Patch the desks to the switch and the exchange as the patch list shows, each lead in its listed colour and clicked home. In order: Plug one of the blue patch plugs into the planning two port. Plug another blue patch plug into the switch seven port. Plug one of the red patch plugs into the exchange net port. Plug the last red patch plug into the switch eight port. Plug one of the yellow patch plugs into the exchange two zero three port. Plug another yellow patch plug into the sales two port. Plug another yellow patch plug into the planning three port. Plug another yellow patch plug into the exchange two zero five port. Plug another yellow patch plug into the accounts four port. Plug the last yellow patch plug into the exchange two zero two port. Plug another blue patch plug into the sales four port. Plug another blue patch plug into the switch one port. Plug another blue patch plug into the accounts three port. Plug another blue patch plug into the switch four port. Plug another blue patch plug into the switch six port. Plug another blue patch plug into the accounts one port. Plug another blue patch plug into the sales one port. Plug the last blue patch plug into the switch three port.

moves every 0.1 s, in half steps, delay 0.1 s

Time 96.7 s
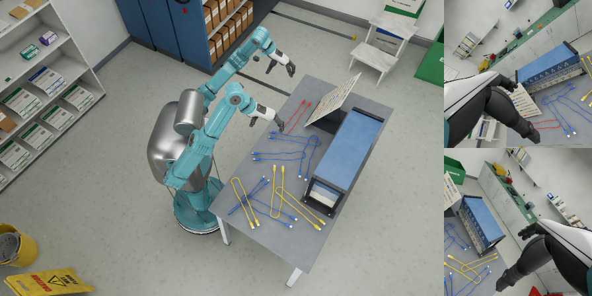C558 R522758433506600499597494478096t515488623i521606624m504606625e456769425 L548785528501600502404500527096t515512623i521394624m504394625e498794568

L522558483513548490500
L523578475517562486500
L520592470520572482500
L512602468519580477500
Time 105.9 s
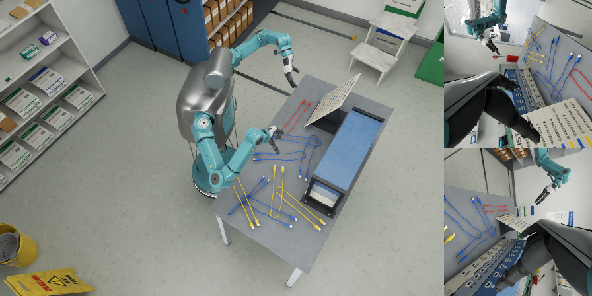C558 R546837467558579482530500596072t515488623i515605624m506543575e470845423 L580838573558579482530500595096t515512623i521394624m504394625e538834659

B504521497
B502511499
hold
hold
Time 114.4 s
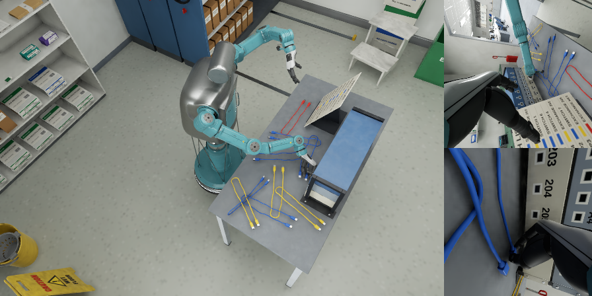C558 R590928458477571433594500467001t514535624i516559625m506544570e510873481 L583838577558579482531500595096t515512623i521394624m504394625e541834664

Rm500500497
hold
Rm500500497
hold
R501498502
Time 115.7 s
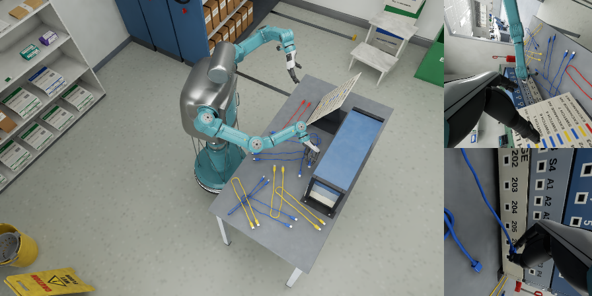C558 R594903471481571432596500472001t515536624i517559625m506545563e514866479 L583838577558579482531500595096t515512623i521394624m504394625e541834664

R492428534500468500500e489490458
R485450522498464501500t506527488i504473487
R480476509499462503500
R476492502501462502500
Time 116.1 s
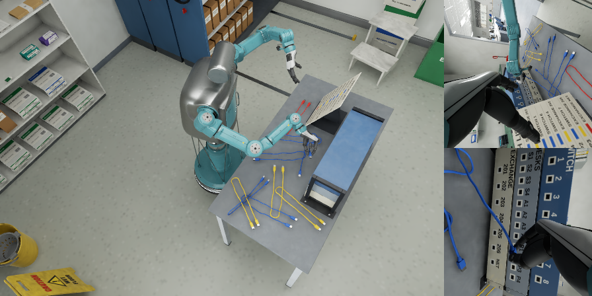C558 R592891477498570429600500498002t516535624i516559625m506545563e510865469 L583838577558579482531500595096t515512623i521394624m504394625e541834664

R474500494500462500500
R473504493500462500500
R473506493500462500500
R475506493500464500500
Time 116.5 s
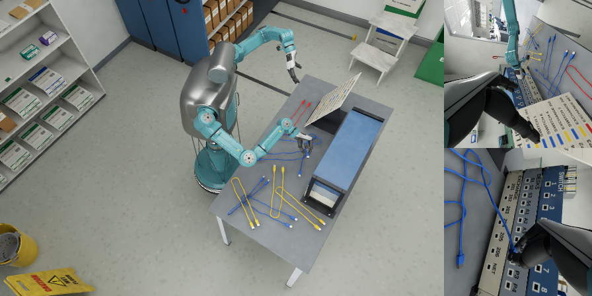C558 R587892476519570431597500526002t518535624i516559625m506545563e500868456 L583838577558579482531500595096t515512623i521394624m504394625e541834664

R475506493500464500500
R474506492501462502500
R473506490501462502500
R473506490500462500500t501527488
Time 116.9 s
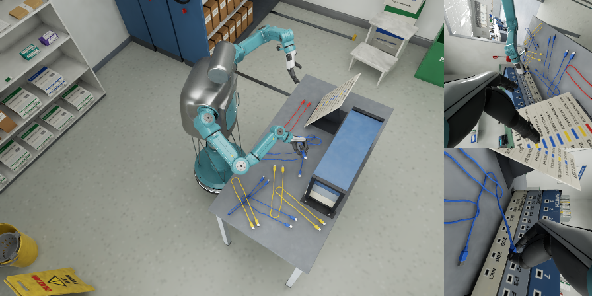C558 R582893475536570439586500551002t518535624i516559625m506545563e489868445 L583838577558579482531500595096t515512623i521394624m504394625e541834664

R474504492500462500500
R475506489500462500500
R486508483501462502500
R498510473501466502500
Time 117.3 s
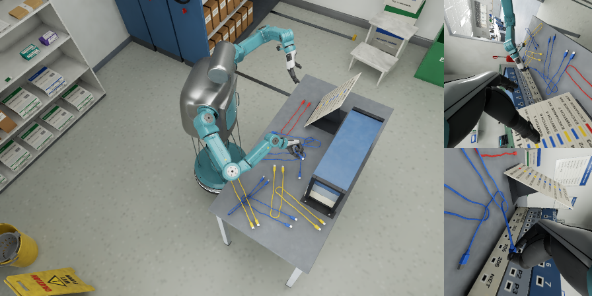C558 R578894473552570451568500573002t518535624i516559625m506545563e479864437 L582838577558579482531500595096t515512623i521394624m504394625e541834664

R520510463503474501500e487468477
R537512456502482499500e506472490
R547510457
R545510462
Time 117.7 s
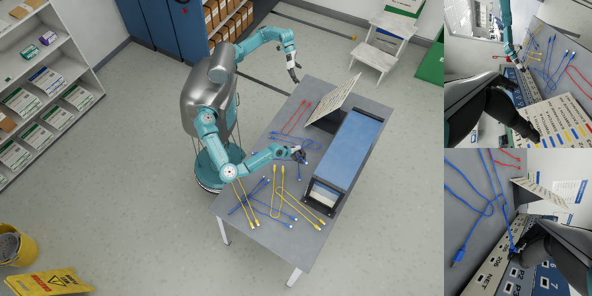C558 R585896465558570459558500582002t518535624i516559625m506545563e479858434 L583837577558579482531500595096t515512623i521394624m504394625e541834664

R539508471t500527488
R532506475
R520502486
hold
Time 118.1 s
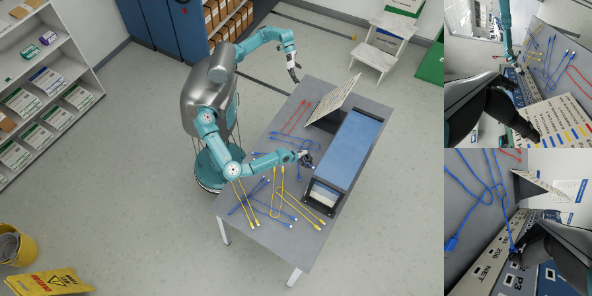C558 R591898460558570459558500582002t517535624i516559625m506545563e483857436 L583838577558579482531499595096t515512623i521394624m504394625e541834664

hold
hold
hold
hold
hold
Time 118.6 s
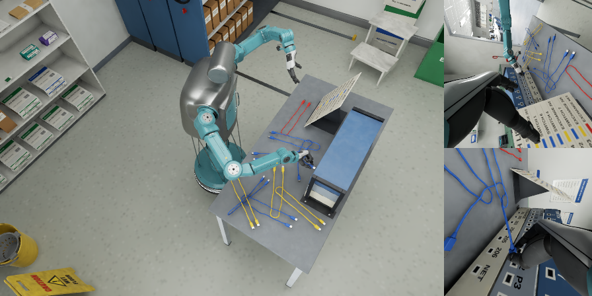C558 R591897460558570459558500582002t517535624i516559625m506545563e483857436 L583838577558579482531500595096t515512623i521394624m504394625e541834664

Rt500527489
hold
hold
hold
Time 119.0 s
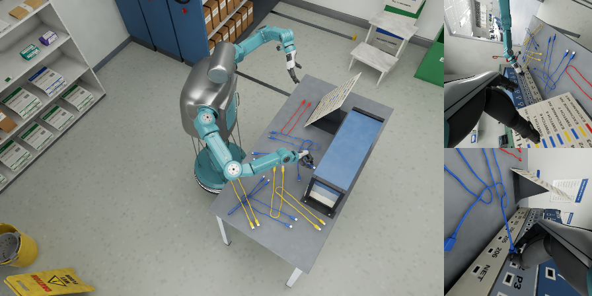C558 R591897460558570459558500582002t516535624i516559625m506545563e483857436 L583838577558579482531500595096t515512623i521394624m504394625e541834664

hold
hold
hold
hold
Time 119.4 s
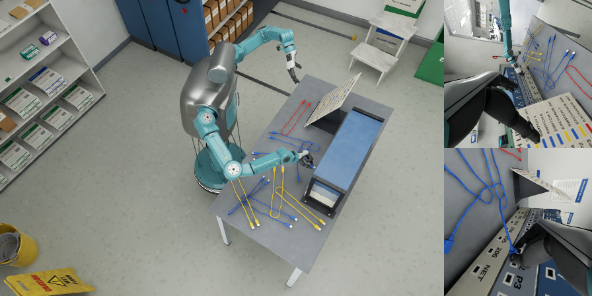C558 R591897460558570459558500582002t514535624i516559625m506545563e483857436 L583838577558579482531500595096t515512623i521394624m504394625e541834664

hold
hold
hold
hold
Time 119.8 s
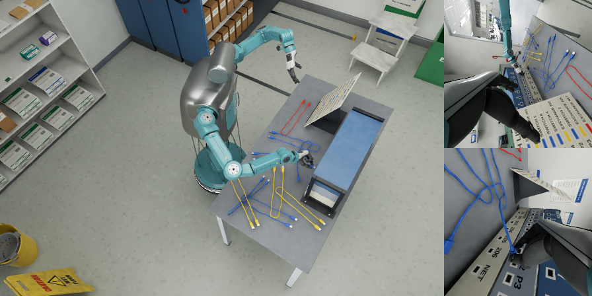C558 R591897460558570459558500582002t514535624i516559625m506545563e483857436 L583838577558579482531500595096t515512623i521394624m504394625e541834664

R501500497501500502500
R504500495504500507500
R508500493504500507500
R509500492t504528488
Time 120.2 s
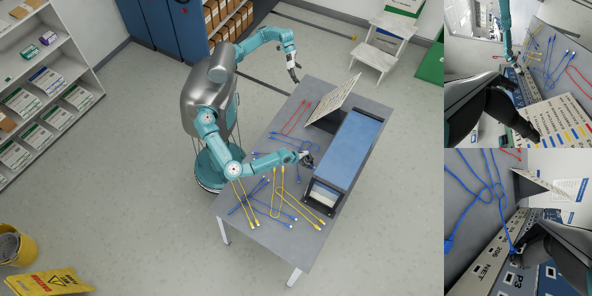C558 R592897459556573460558500582002t514535624i516559625m506545563e485856436 L583838577558579482531499595096t515512623i521394624m504394625e541834664

R509500492501500502500
R508500493
R509500495
R509500495
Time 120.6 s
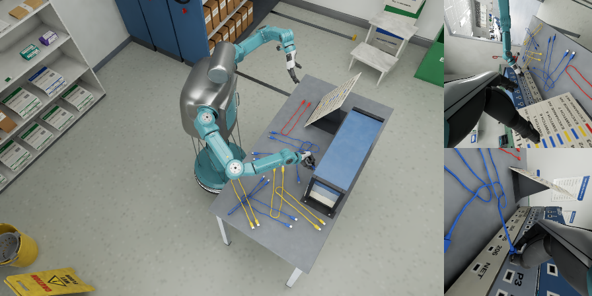C558 R594898457555573461558500582002t514535624i516559625m506545563e486856437 L583838577558579482531499595096t515512623i521394624m504394625e541834664

R509500495
R508500493
R508500493
hold
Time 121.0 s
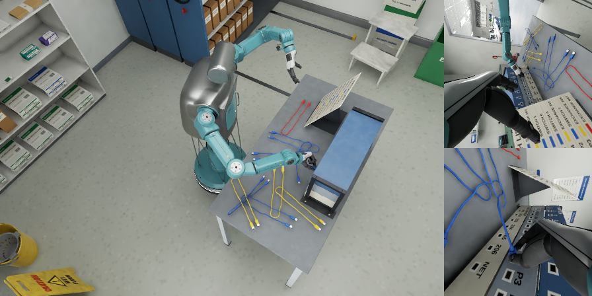C558 R595898457555574461558500582002t514535624i516559625m506545563e487856438 L582837577558579482531500595096t515512623i521394624m504394625e541834664

hold
hold
hold
hold
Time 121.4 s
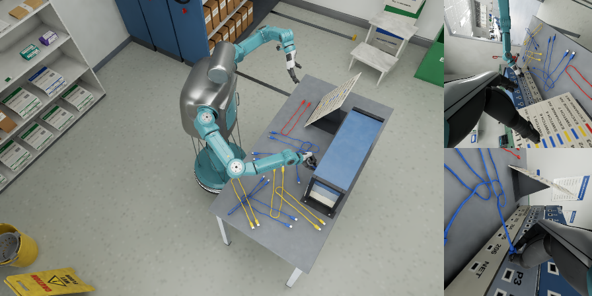C558 R595898457555574461558500582002t515535624i516559625m506545563e487856438 L582837577558579482531500595096t515512623i521394624m504394625e541834664

hold
Rt504528488
Rt505530486i506472486
R508500491500502500500t505531486i506471485
R515500487500504500500i506470485
R517500486499504498500
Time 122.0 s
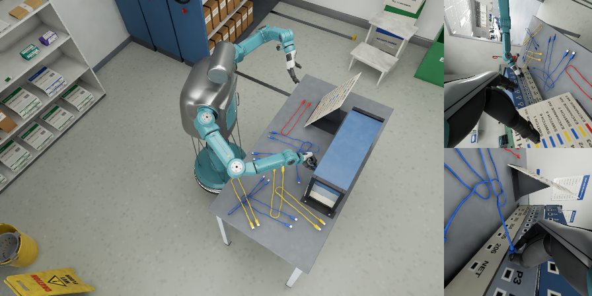C558 R596898456555574461558500581002t516535624i516559625m506545563e488856439 L582837577558579482531500595096t515512623i521394624m504394625e541834664

R518500483
R517502481499500498500
R516502479499498498500
R514502485500502500500
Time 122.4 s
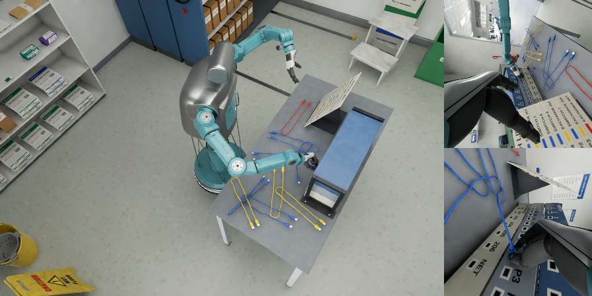C558 R598897455555574461558500582002t518535624i516558625m506545563e489856439 L582837577558579482531500595096t515512623i521394624m504394625e541834664

R515500487499506498500
R515502487
R514504485499502498500
hold
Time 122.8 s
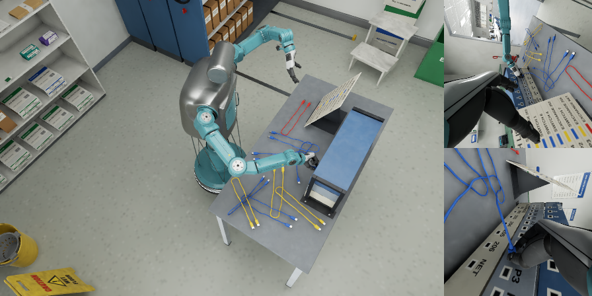C558 R598897455554574460559500581002t519535624i516558625m506545563e490856440 L582837577558579482531500595096t515512623i521394624m504394625e541834664

hold
R506502490t500527488i504474488
R499502494t500512496i502489496
R497502495t500499500i499500500
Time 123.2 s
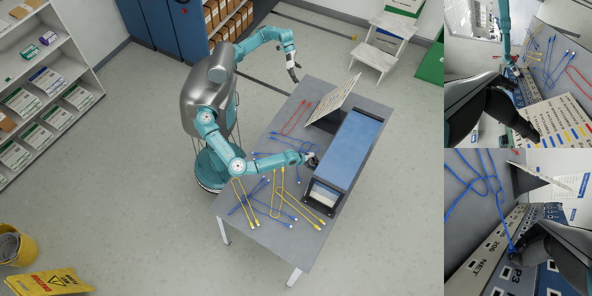C558 R598897455555574460559500580002t518535624i517559625m506545563e489856439 L582838577558579482531500595096t515512623i521394624m504394625e541834664

Ri499501500
Rt500498500i499501500
R499500498t501498500i500501499
R483488510t500495500i500503499m500500501
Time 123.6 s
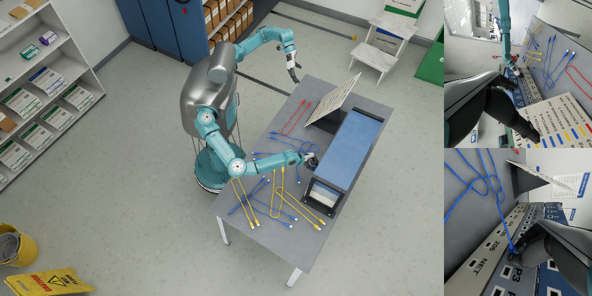C558 R597897455555573460560500580006t518533624i516562626m506545563e489856439 L583838577558579482531500595096t515512623i521394624m504394625e541834664

R463476524t499493500i500506499m500501504
R446464535t498494500i500507500m500500505
R440456539t497497500i499504500m500499508
R437446539500510500500t498499500i499500501
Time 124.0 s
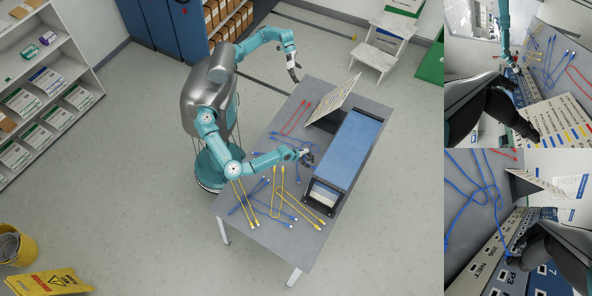C558 R587890462555573459560500580015t517527624i516569625m506545568e482854434 L582837577558579482531500595096t515512623i521394624m504394625e541834664

R439438535500520500500m500500503e478480482
R455440519500528500500m500500502
R477448500498534501500m500500502
R493462488498538501500
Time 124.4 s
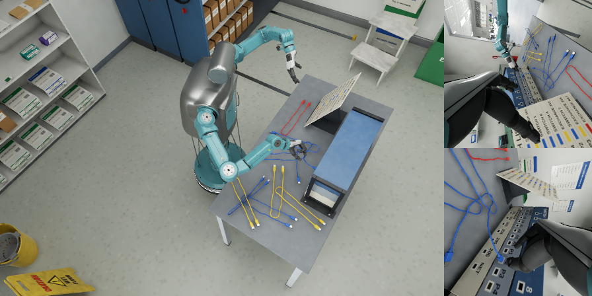C558 R577878465546573449574500567015t516526624i515567626m506544572e480851432 L582837577558579482531500595096t515512623i521394624m504394625e541834664

R500480484499538498500m500500502
R502502483499536498500
R503522482497536499500
R503542482498536501500
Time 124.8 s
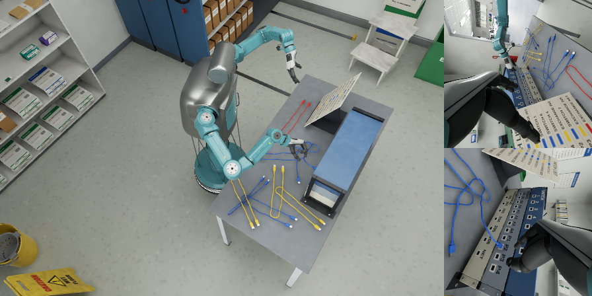C558 R577877461531572438589500545015t516526624i515567626m507544574e485853435 L582837577558579482531499595096t515512623i521394624m504394625e541834664

R503560482498536501500
R502578480497536499500
R502592480497534499500
R504594484497532499500
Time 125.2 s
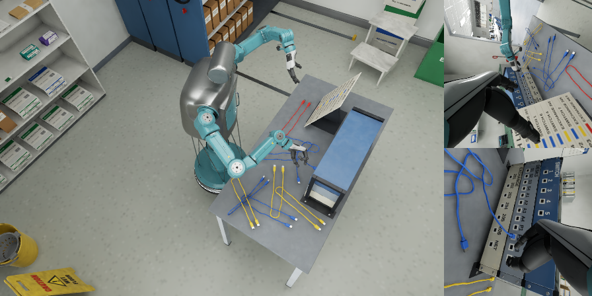C558 R577893456514571431598500520015t516526624i515567626m507544574e489861441 L583838577558579482531499595096t515512623i521394624m504394625e541834664

R504590486498528501500e516536532
R501580490500522500500e511530528
R500572493499516498500e508528526
R500564496
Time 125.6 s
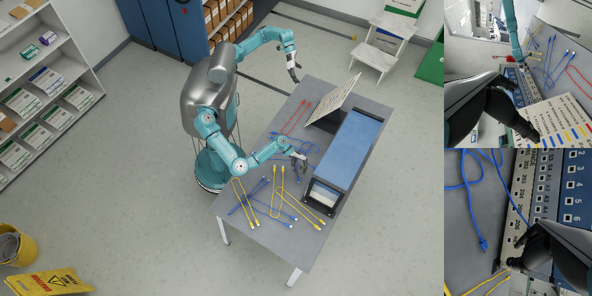C558 R577910454502571429600500503015t516526624i515567626m507544574e491868447 L583837577558579482531499595096t515512623i521394624m504394625e541834664

R502552499500502500500
R500530500
R500510500
hold
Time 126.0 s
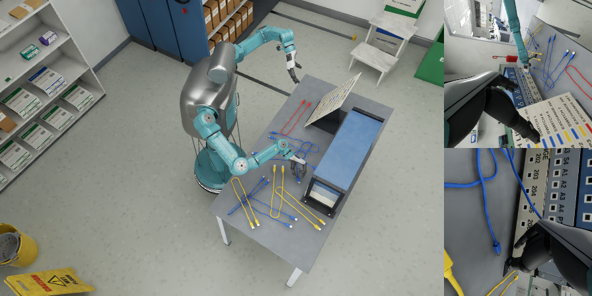C558 R577918454501571429600500502015t516526624i515567626m507544574e491871449 L583838577558579482531499595096t515512623i521394624m504394625e541834664

hold
hold
R501518502497502499500
R502534503496504500500
R501540506
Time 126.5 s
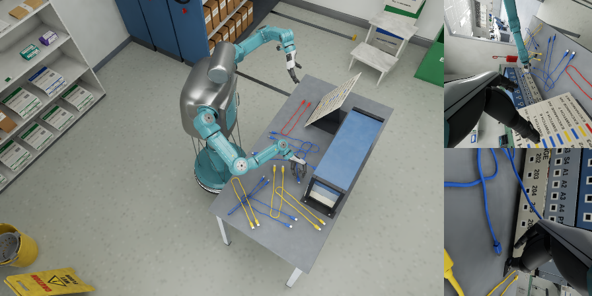C558 R577920454501570429600500501015t516526624i515567626m507544574e492873451 L582837577558579482531499595096t515512623i521394624m504394625e541834664

R502534503
R500528500
R500522500
R499514503
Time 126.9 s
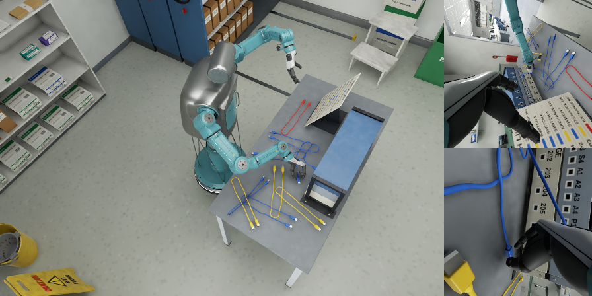C558 R577927454500569428600500500015t516526624i515567626m507544574e492875453 L583838577558579482531499595096t515512623i521394624m504394625e541834664

hold
R500500500
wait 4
R501500497
hold
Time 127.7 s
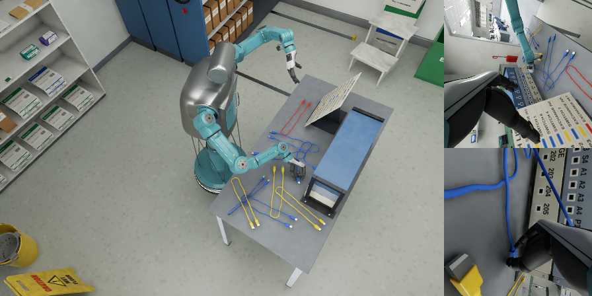C558 R577928454500569428600500500014t515526624i515567626m507544574e492876454 L583838577558579482531500595096t515512623i521394624m504394625e541834664

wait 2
Rt500505500i501493500
hold
Rt500505500i501493500
Rt500505500i501492500
